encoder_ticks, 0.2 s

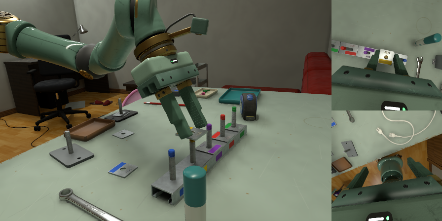R joints 131 19 -90 99 -104 115 -137, 474 -35 209, 0 0 -100, 0 -100 0, 110. L joints 85 22 -40 63 72 -105 -125, 770 258 89, 49 1 -87, 2 -100 0, 39. Torso joints 167. Camera 976 -63 241, -60 74 -31, 79 62 -6
3542,2262,1025,3180,860,3357,493,110,3020,2301,1595,2767,2864,856,626,39,167

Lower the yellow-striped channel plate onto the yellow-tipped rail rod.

3542,2262,1025,3180,860,3357,493,110,3019,2301,1594,2767,2860,862,625,29,167
